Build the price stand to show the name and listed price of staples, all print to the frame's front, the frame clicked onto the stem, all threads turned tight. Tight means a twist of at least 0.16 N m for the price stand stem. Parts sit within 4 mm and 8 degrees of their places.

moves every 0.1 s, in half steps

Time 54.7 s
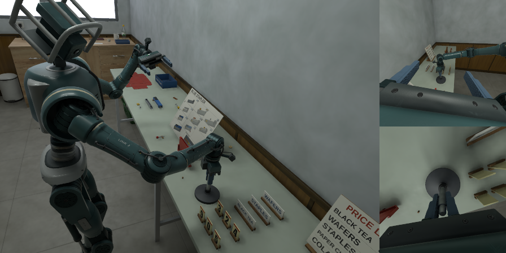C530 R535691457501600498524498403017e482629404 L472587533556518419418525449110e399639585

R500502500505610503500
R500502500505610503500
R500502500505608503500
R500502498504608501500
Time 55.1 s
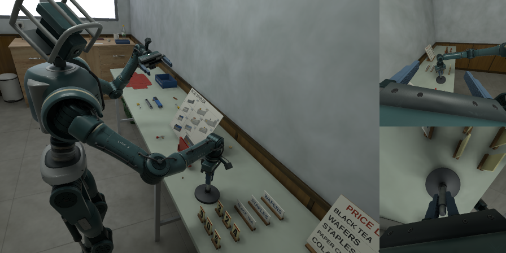C530 R535691457500600498441499419017e481632405 L472587533556518419418525449110e400639585

R500502498504608501500
R502502498504608501500e494510501
R500502500502608502500
R502502498502608502500
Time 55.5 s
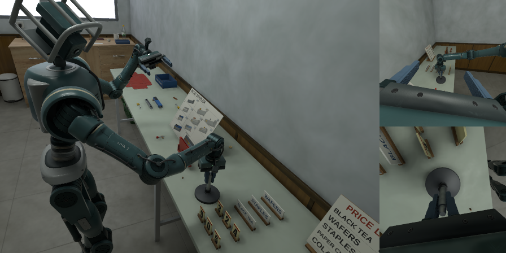C530 R535691457500600498404500474017e480634406 L472587533556518419418525449110e399639585

R500502498504610501500
R500502498502610502500
R500502498502586502500e496510501
R500502498502544500500
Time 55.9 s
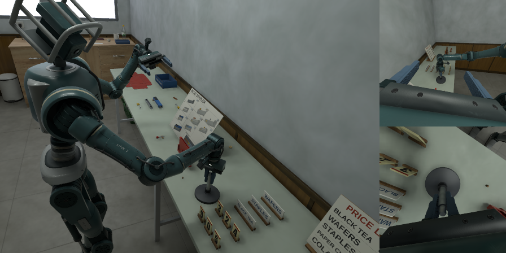C530 R535691457500600499412501548017e478637408 L472587533556518419418525449110e399639585

hold
hold
hold
R500502498502500500510
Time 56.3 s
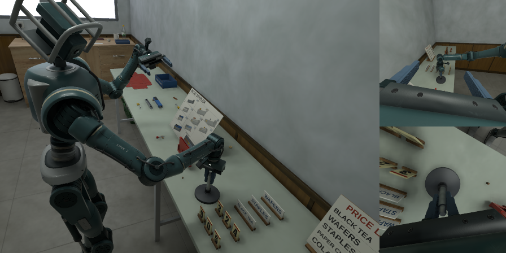C530 R535691457500600499413501550018e478637407 L472587533556518419418525449110e400639585

R500502498502500500509
hold
hold
R500500500500476500500
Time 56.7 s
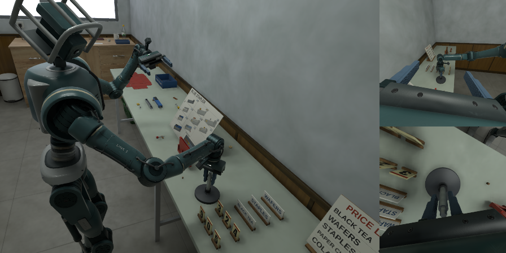C530 R535692457500600500413500549026e478637407 L472587533556518419418525449110e400639585

R500500500500434500500
R502500500500404498500
R500498502500392498500
R500498502500392498500
